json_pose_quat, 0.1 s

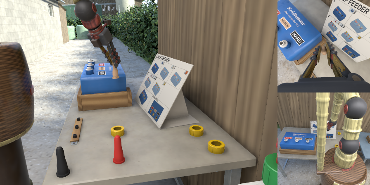R 556 142 1024, 42 39 -82, 69 -72 1, 20. Camera 381 -933 1197, 25 92 -29, 96 -27 -4
{"arm": {"position": [0.556, 0.142, 1.024], "rotation": [0.107, -0.886, -0.356, -0.278], "gripper": 0.020}}

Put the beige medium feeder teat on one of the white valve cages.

{"arm": {"position": [0.535, 0.204, 1.046], "rotation": [0.131, -0.860, -0.415, -0.266], "gripper": 0.017}}
